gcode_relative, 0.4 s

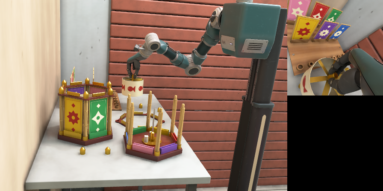R 468 -313 178, 0 -2 -100, 67 -75 1, 7, tips 14 35 124, 24 55 126, 5 58 125, -10 42 56, -22 42 51. Base. Camera 666 1198 514, -17 -95 -28, -99 15 7

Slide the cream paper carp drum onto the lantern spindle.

G91 G1 X35.8 Y69.6 Z27.5 A0.2 B0.2 C15.8 S0.0
